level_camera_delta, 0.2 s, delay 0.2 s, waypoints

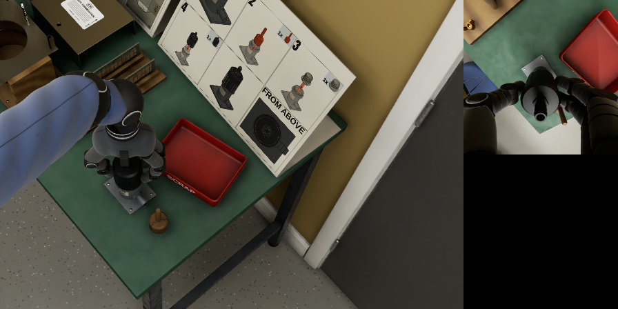R -98 1273 567, 0 100 0, 100 0 7, 48, tips 0 -37 177, 15 33 178, -15 34 178. Base. Camera 1376, 7 90 43, 100 -8 0

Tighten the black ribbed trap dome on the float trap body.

R501500500500540499483t500522493i500487497m500484496 B500500500
